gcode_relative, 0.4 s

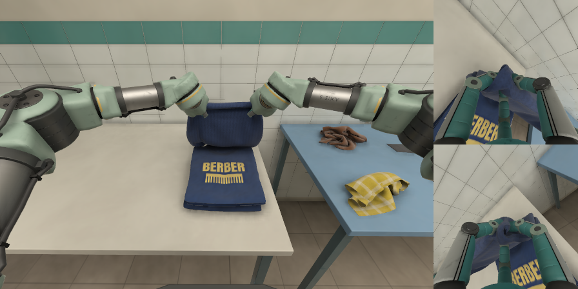R 743 -155 277, 86 -1 -51, -50 -25 -83, 6, tips 0 -12 144, 6 6 141, -13 4 145. L 746 70 275, 86 -1 -51, 49 -27 83, 7, tips 0 14 146, 11 -2 144, -5 -7 141. Base. Head 0 33. Camera 116 -1 521, 83 0 -55, 0 -100 0

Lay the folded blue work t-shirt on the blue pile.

T1 G91 G1 X-24.5 Y0.2 Z-6.1 A0.1 B2.1 C0.1 S6.5
T2 G91 G1 X-24.1 Y0.2 Z-6.2 A0.0 B2.2 C0.4 S7.5
